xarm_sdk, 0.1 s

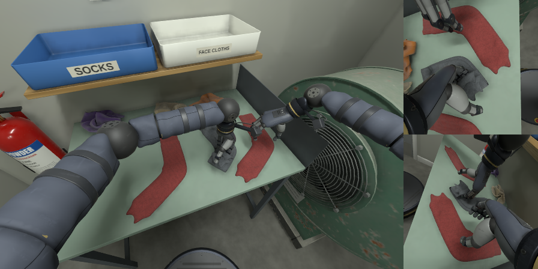R 550 -253 902, 0 0 -100, 9 100 0, 63, tips 15 8 124, 21 85 125, 4 86 125, -12 86 122, -28 88 109. L 487 -77 857, -44 33 -84, -68 49 55, 89, tips 15 1 124, 21 -103 124, 4 -103 124, -13 -97 121, -27 -95 107. Base. Head 0 49. Camera 129 0 1400, 66 0 -75, 0 -100 0
right.set_servo_cartesian([550.3, -252.9, 901.7, 179.9, -0.1, 174.9])
right.set_gripper_position(554)
right.move_thumb(15.2, 8.0, 124.3)
right.move_index(21.2, 85.4, 125.2)
right.move_middle(3.9, 85.6, 125.1)
right.move_ring(-12.2, 85.8, 121.9)
right.move_little(-27.8, 87.8, 109.5)
left.set_servo_cartesian([486.5, -77.2, 856.8, 146.6, 0.2, -126.1])
left.set_gripper_position(786)
left.move_thumb(15.1, 1.1, 124.2)
left.move_index(20.8, -102.7, 123.6)
left.move_middle(4.2, -102.6, 124.5)
left.move_ring(-12.6, -97.1, 120.9)
left.move_little(-27.1, -95.2, 106.8)
base.move(0.0, 0.0, 0.0)
head.move(0.0, 48.6)

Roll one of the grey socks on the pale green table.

right.set_servo_cartesian([550.2, -253.1, 901.9, 179.9, -0.1, 174.9])
right.move_thumb(15.3, 7.3, 124.7)
right.move_index(21.3, 86.1, 124.9)
right.move_middle(3.5, 85.6, 125.3)
right.move_ring(-12.1, 86.4, 121.8)
right.move_little(-27.7, 88.0, 109.4)
left.set_servo_cartesian([486.3, -76.4, 862.8, 154.5, 0.1, -126.2])
left.set_gripper_position(721)
left.move_thumb(15.1, 1.2, 124.1)
left.move_index(20.8, -94.9, 125.4)
left.move_middle(4.2, -95.1, 125.3)
left.move_ring(-12.8, -95.3, 121.2)
left.move_little(-27.6, -95.2, 106.7)
base.move(-0.1, 0.0, 0.0)
head.move(0.1, 48.5)
